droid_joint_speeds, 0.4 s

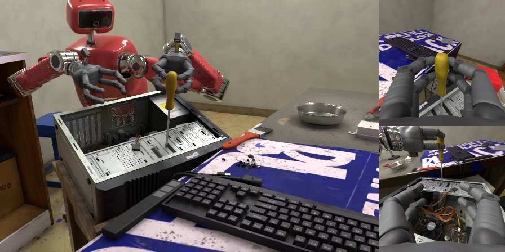R joints 108 -18 -66 67 67 -39 103, 584 411 866, 22 93 -31, 95 -27 -13, 70, tips 18 -43 146, 18 43 147, -18 43 147, -18 -43 147. L joints 33 78 23 104 -133 56 -52, 653 650 921, 91 34 -24, 38 -92 11, 20, tips 19 17 145, 18 -18 145, -18 -17 146, -18 17 145. Torso joints 99. Camera 1417 1043 1104, -86 -39 -33, -41 91 -2

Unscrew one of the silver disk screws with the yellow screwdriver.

[0.00, 0.00, 0.00, 0.00, 0.00, 0.00, 0.00, 0.44, 0.000, 0.000, 0.000, 0.000, 0.000, 0.000, 0.000, 0.000, 0.000, 0.000, 0.000, 0.000, -0.13, 0.79, -0.57, 0.09, -0.32, 0.05, 1.19, 0.96, 0.000, 0.000, 0.000, 0.000, 0.000, 0.000, 0.000, 0.000, 0.000, 0.000, 0.000, 0.000, 0.001]
